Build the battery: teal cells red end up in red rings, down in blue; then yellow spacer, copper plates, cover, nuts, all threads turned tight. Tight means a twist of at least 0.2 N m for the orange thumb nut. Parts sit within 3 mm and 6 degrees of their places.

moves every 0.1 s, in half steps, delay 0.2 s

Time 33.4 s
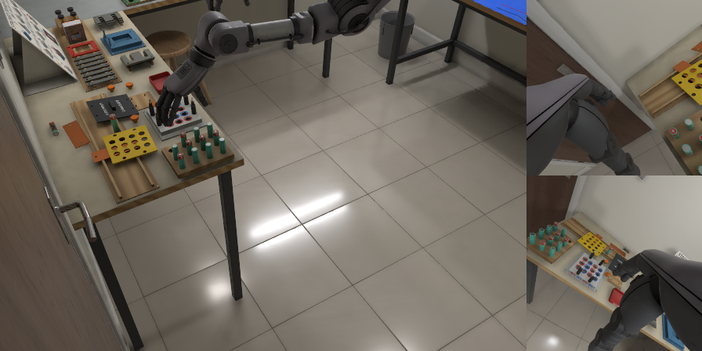C543 R464666621500600500414500449096t515488623i526605624m505606625r484606622l460602603e525590700 L441679499500600500586500551096t515512623i526395624m505394625r484394622l460398603e544625521

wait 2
Rr501490501l500498501
Rr504458494l505476507
Rr505437467l511447495
Rr504449447l512440467
Rr501477457l507461453
Rr500496479l502489466
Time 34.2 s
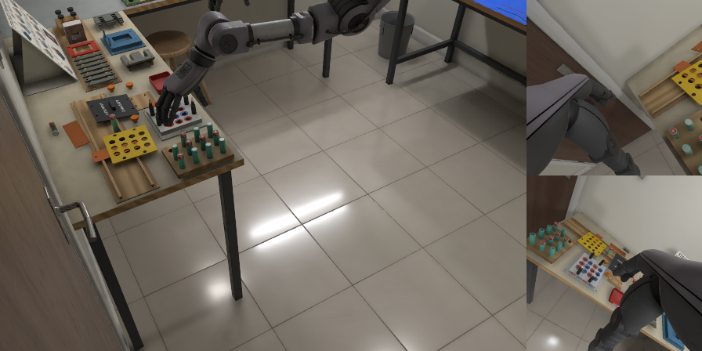C543 R464666621500600500414500449096t515488623i526605624m505606625r489550603l469561606e525590700 L441679499500600500586500551096t515512623i526395624m505394625r484394622l460398603e544625521

Rr500499493l499501485
Rr500500495l500501494
Rt500503501i500497501m500496500r500501496 L502500493
R500502500t500507501i499493501m500493500 L507502482497498500500
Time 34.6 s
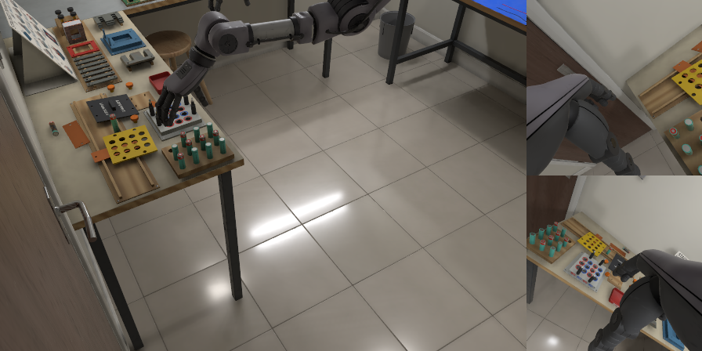C543 R464666621500600500414500449096t515488623i526605624m505606625r489539570l473537564e525590700 L441679499500600500586500551096t515512623i526395624m505394625r484394622l460398603e544625521

R500504500t500510501i499490501m500490500 L515502459494496499500
R501506502t500511501i499490500m500489500 L524504438492494499500
R501508502t500510500i499490500m500489500 L530502420489492498500
R502512503t500511500i499490500m500489500 L534502412487490500500
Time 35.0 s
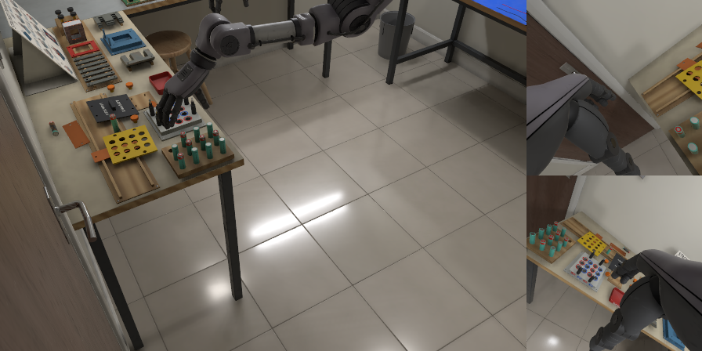C543 R464667621500600500414500450089t515495624i525598626m505599625r489540566l473537560e527592699 L442680495500600498586501552096t515512623i526395624m505394625r484394622l460398603e545626520

R504514502t500511500i499490500m500489500 L538502410487490500500
R504516502t500511500i499490500m500489500 L539502409486492498500
R502520503t500511500i499490500m500489500 L540496413484492499500
R504522505t500510500i499489500m500489500 L544492412484490499500
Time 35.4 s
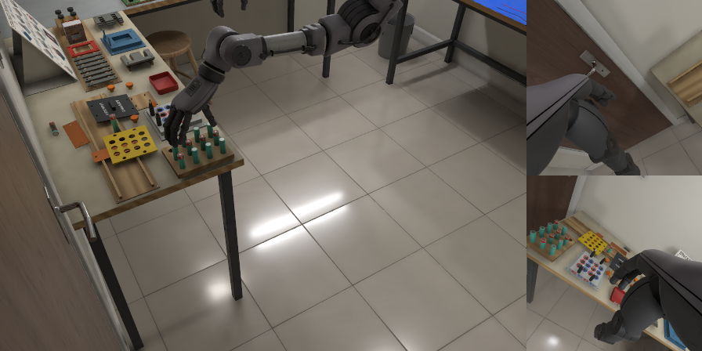C543 R465669622500600500414500449063t515508625i524585626m505585625r489540566l473537560e533598698 L450680476501599489582505557096t515512623i526395624m505394625r484394622l460398603e550629512

R505524504t500509500i499489500m500489500 L550490416484490499500
R504526505t500508500i499494500m500495500 L554488418483492500500
R506528505t500503500i500496500m500496500 L559486422483494500500
R506528505m500499500 L561482425483494500500
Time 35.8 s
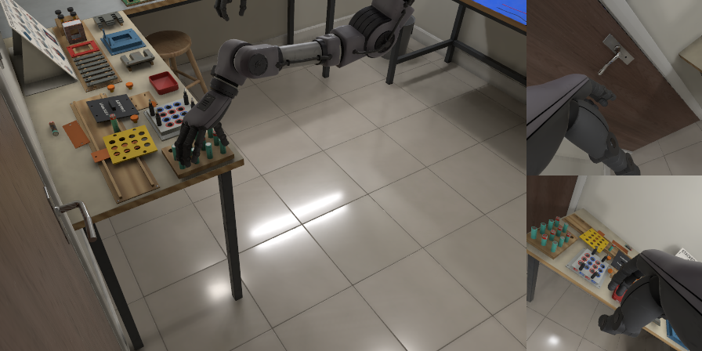C543 R465674622500600500414500449037t515520625i523572626m505571625r489540566l473537560e540606694 L459678457503598478578511562096t515512623i526395624m505394625r484394622l460398603e556632505

R505528506t500504499i500496499m500496499r500500499l500500499 L567480433481494501500
R504528505t500502500i500500499m500499500r500499500 L575478440480494500500
R506526505r500500501 L580478450479496498500
R505524504i500502500m500501500r500500501 L585476460477500499500
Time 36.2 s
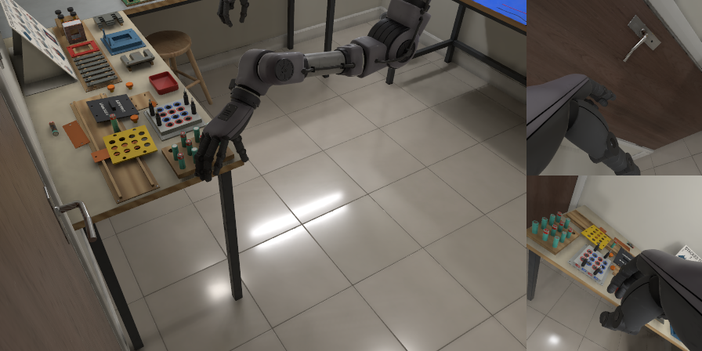C543 R467680623500600500414500449029t515524624i522567626m505568625r489540566l473537560e546612690 L473675440503594466575520563096t515512623i526395624m505394625r484394622l460398603e567636499

R504522505m500501500 L590474480477502499500
R505520504 L592474504479504498500
R502516503 L589476523482508499500
R502514503 L589476539484510499500
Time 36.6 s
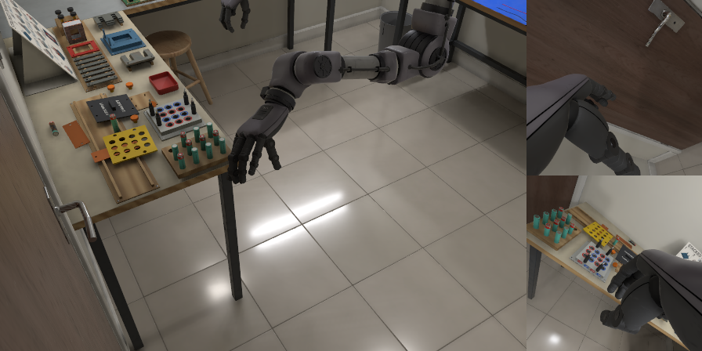C543 R468685624500600500414500449028t515525625i522568625m505567625r489540567l473537559e550616686 L491669431504587451574531559096t515512623i526395624m505394625r484394622l460398603e586641497

R501510502 L581478549487510500500
R501508502 L572482554490510500500
R501508502 L555488544492508499500
L534492529496506498500
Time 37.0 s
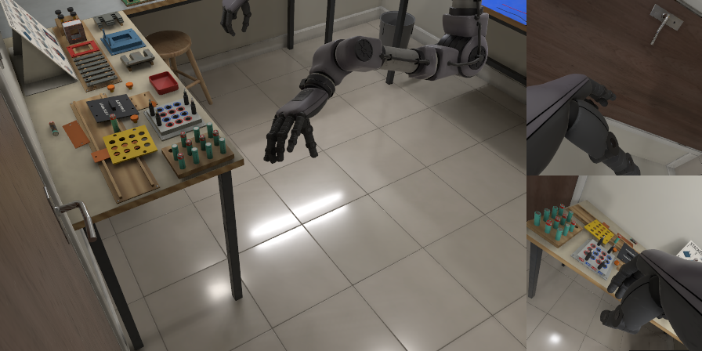C543 R468688625500600500414500449028t515525625i522568625m505568625r489540567l473537559e552618684 L510663438500580440578537550096t515512623i526395624m505394625r484394622l460398603e609643500

L516496515
R500500500 L506500505500500500500
hold
hold
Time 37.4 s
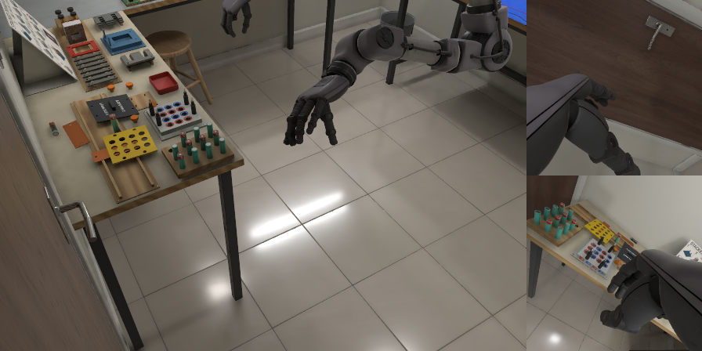C543 R468689625500600500414500449028t515525625i522568625m505568625r489540567l473537559e553619684 L519661445497578437581539544096t515512623i526395624m505394625r484394622l460398603e620641502

hold
B500498503
B499494509
R498500501 B498489518
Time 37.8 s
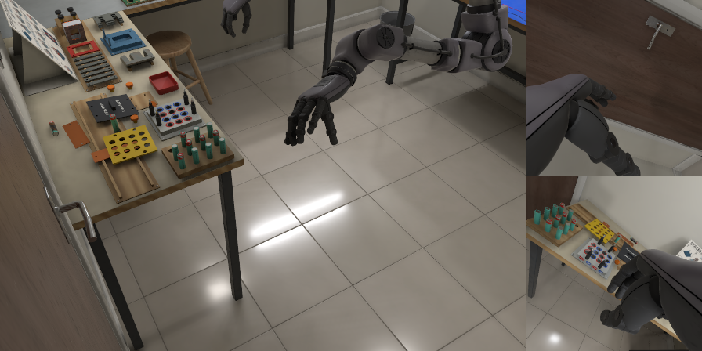C543 R468689625500600500414500449028t515525625i522568625m505568625r489540567l473537559e553619684 L519661445497578437581539545096t515512623i526395624m505394625r484394622l460398603e621641503

B498483528
B497477537
B497472546
B496468553
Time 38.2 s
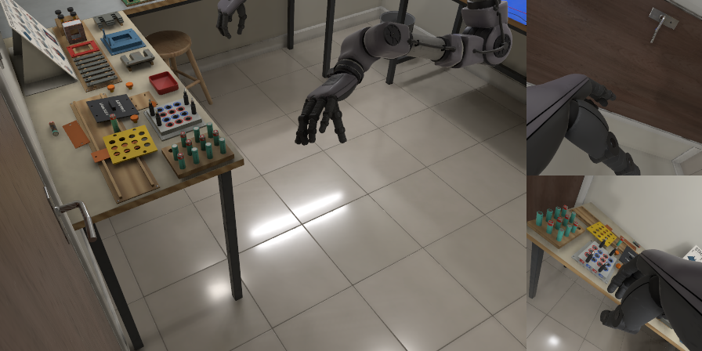C543 R463690623500600500417500444028t515525625i522568625m505568625r489540567l473537559e546619686 L526661447501578437578539550096t515512623i526395624m505394625r484394622l460398603e623641509

B496463560
B496460566
B496456572
B496454575
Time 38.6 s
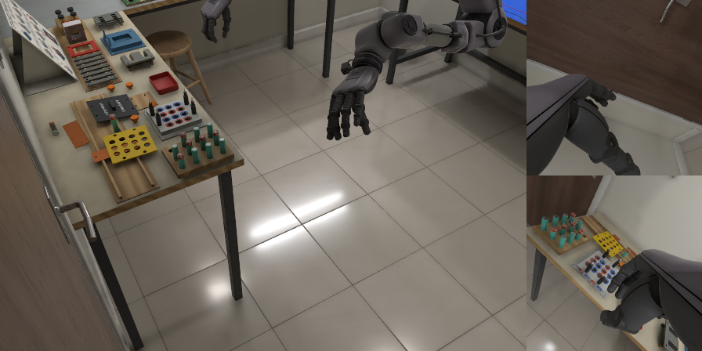C543 R449689615500600500430500429028t515525625i522568625m505568625r489540567l473537559e515619693 L544661454513578439566539564096t515512623i526395624m505394625r484394622l460398603e628641535

B496452578
B496452579
B495451580
B495451581
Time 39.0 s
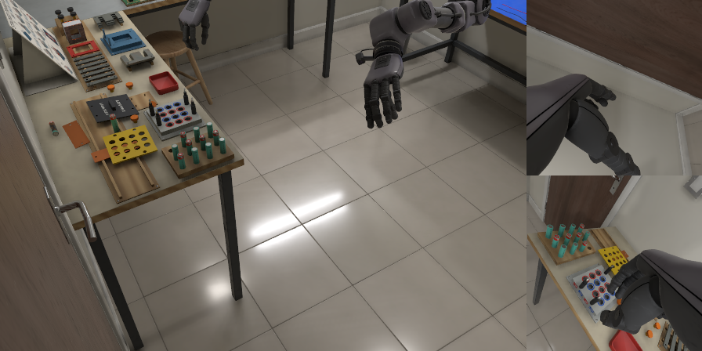C543 R436689603500600500446500416028t515525625i522568625m505568625r489540567l473537559e489619693 L562661465525578443552539576096t515512623i526395624m505394625r484394622l460398603e628641558

L498500501 B496452579
B496454575
B496455573
B496458568
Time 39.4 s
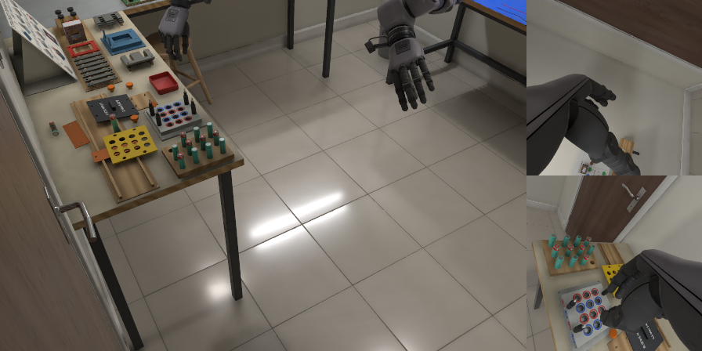C543 R423689584500600500470500405028t515525625i522568625m505568625r489540567l473537559e446619684 L582661485540578452530539587096t515512623i526395624m505394625r484394622l460398603e618641596

B496461564
B497465557
B497470550
B497475541
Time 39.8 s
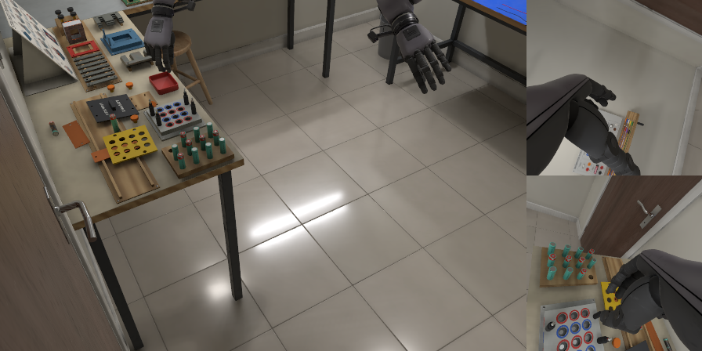C543 R417689570500600500487500401028t515525625i522568625m505568625r489540567l473537559e425619675 L591661501548578460514539591096t515512623i526395624m505394625r484394622l460398603e609641614

B497481532
B498486523
B499492514
hold
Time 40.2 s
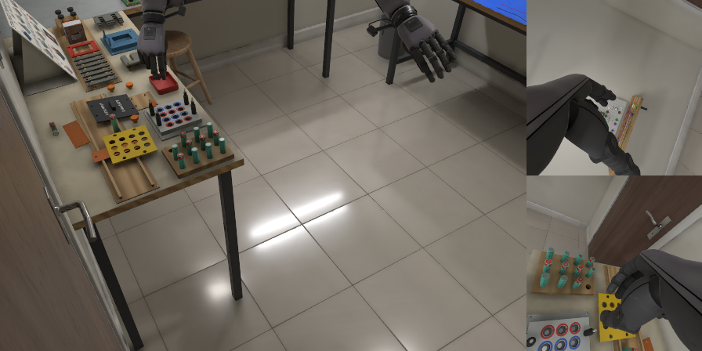C543 R415689560500600500500500400028t515525625i522568625m505568625r489540567l473537559e407619662 L595661512553578466503539592096t515512623i526395624m505394625r484394622l460398603e598641629

hold
hold
hold
hold
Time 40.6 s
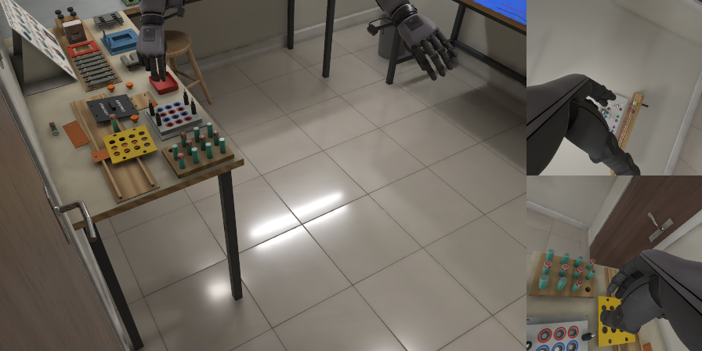C543 R415689559500600500501500400028t515525625i522568625m505568625r489540567l473537559e406619662 L596661513553578466502539592096t515512623i526395624m505394625r484394622l460398603e597641630

hold
R499500508
R497500520
R496500535
R496500545
R497500540
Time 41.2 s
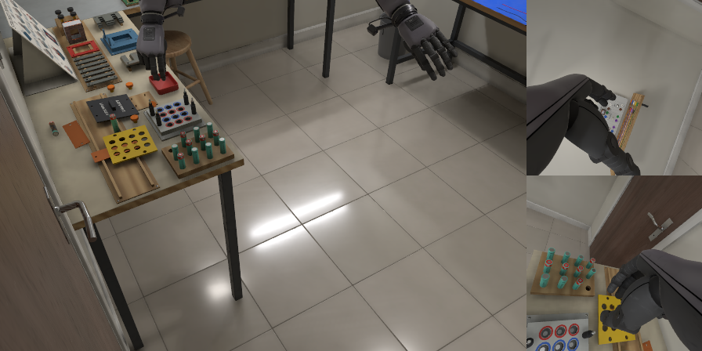C543 R415689561500600500501500400028t515525625i522568625m505568625r489540567l473537559e405617663 L596661513553578466502539592096t515512623i526395624m505394625r484394622l460398603e597641630

R498500524
R500500510
hold
hold
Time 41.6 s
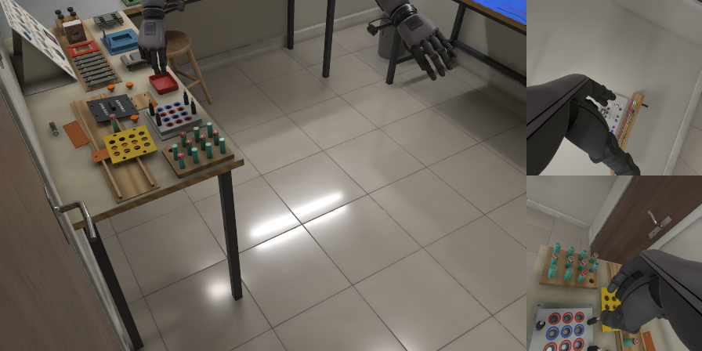C543 R414689569500600500501500400028t515525625i522568625m505568625r489540567l473537559e402609668 L596661513553578466502539592096t515512623i526395624m505394625r484394622l460398603e597641630

hold
R489500498500498500500
R474500495
R448500491500496500500
R429500488500492500500
